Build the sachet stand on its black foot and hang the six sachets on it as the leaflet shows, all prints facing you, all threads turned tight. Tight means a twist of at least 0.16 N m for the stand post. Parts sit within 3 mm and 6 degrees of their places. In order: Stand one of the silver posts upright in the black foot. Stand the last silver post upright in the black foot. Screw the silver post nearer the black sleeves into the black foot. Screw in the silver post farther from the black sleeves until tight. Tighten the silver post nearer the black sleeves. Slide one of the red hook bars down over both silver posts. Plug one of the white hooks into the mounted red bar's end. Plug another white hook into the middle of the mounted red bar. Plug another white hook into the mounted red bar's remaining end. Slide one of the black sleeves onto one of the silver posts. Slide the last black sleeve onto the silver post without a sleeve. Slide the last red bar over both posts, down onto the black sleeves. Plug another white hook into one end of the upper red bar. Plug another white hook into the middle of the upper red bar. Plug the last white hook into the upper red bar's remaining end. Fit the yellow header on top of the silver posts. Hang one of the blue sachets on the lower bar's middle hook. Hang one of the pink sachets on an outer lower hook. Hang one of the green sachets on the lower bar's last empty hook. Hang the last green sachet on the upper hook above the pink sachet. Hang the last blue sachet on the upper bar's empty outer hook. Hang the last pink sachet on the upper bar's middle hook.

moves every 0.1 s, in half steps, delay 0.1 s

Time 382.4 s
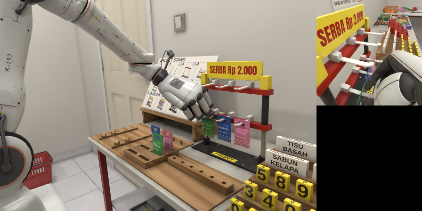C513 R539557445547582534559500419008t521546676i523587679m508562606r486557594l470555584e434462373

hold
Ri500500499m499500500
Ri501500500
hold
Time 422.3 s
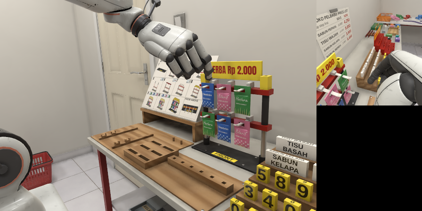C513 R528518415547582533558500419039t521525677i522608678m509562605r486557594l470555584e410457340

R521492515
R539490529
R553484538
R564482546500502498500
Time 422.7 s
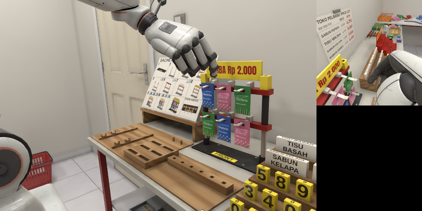C513 R534516420547582533558500419039t521525677i522608678m509562605r486557594l470555584e413457344

R568482548
R564484546
R558484542
R549488536
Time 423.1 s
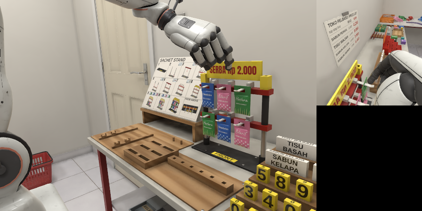C513 R548513430547582532557499418039t521525677i522608678m509562605r486557594l470555584e424457357

R541494526
R527498517
R514498509
hold
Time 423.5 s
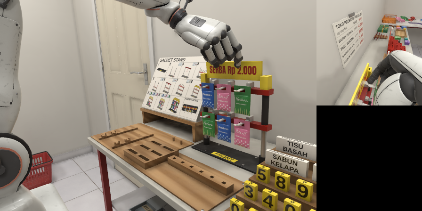C513 R556512436547582532557499418039t521525677i522608678m509562605r486557594l470555584e432459365

hold
hold
hold
R502498500
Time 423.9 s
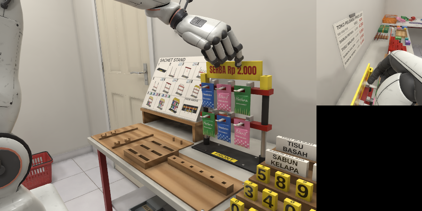C513 R556512436548582533557499418039t521525677i522608678m509562605r486557594l470555584e432459365

R506498502
R508498504
R506498504
R506498504
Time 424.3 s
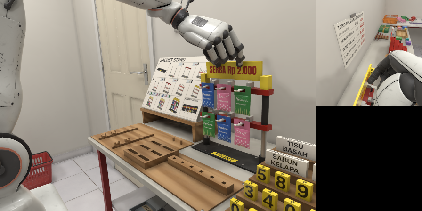C513 R558512437548582533557499418039t521525677i522608678m509562605r486557594l470555584e433460366

R504498502
R504498502
R502498502
R502498502
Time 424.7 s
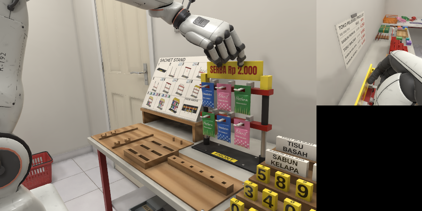C513 R559512438548582533557499418039t521525677i522608678m509562605r486557594l470555584e434460367

R502498500
R504498500
hold
Rt501500499
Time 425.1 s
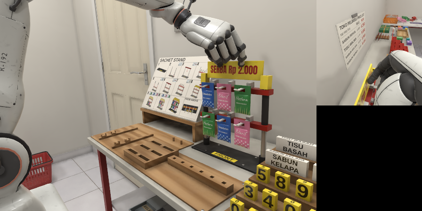C513 R560512438548582533558499418039t520525677i522608678m509562605r486557594l470555584e435461368

hold
Rt502500500
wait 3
R498500498t503500500
R496500496
hold
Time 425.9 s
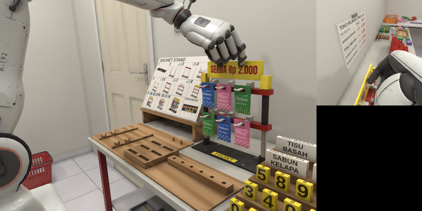C513 R559512438548582533558499418038t521525676i522608678m509562605r486557594l470555584e435461368

R496498496
R494498494
R494500494t499500500
R494500494
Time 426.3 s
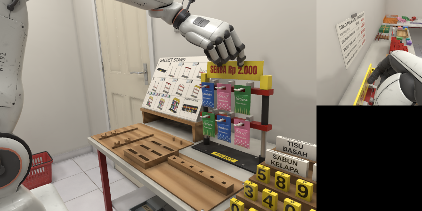C513 R559512438548582533558499418039t523525676i522608678m509562605r486557594l470555584e434460367

R492500492
R486498489
R475500481500500502500
R463500471500500504500
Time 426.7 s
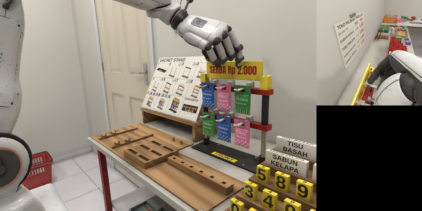C513 R556512436548582533558499418038t522525676i522608678m509562605r486557594l470555584e433460365

R451504462496500506500
R442508456494500508500
R436510452492500510500
R436512450492500512500
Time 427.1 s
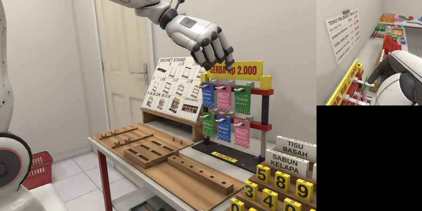C513 R545514428544584531558500418038t522525676i522608678m509562605r486557594l470555584e426458358

R436512450490500512500
R438512452490500512500
R451508462492500510500
R467506473494500508500
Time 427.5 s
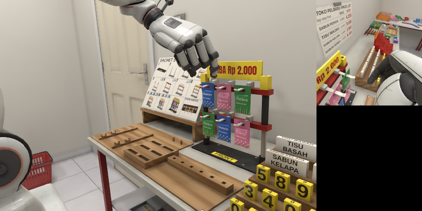C513 R531517418538589526558499418038t522525676i522608678m509562605r486557594l470555584e417457349

R483504487
hold
R500500498
hold
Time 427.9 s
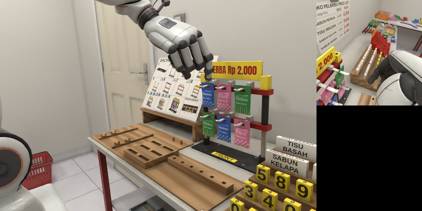C513 R528518415535590525558499419038t522525676i522608678m509562605r486557594l470555584e415457346

hold
hold
hold
hold
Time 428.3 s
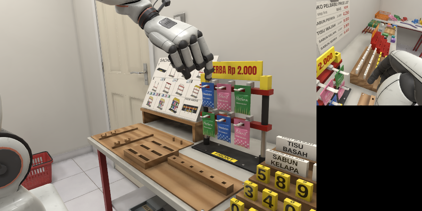C513 R528518415535590524558499418038t522525676i522608678m509562605r486557594l470555584e415457346

hold
hold
hold
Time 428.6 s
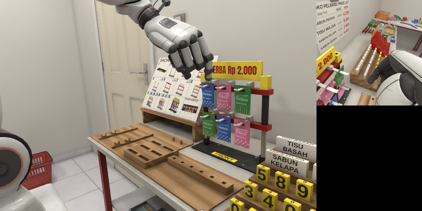C513 R528518415535590524558499418038t522525676i522608678m509562605r486557594l470555584e415457346

hold
hold
hold
hold
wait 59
done
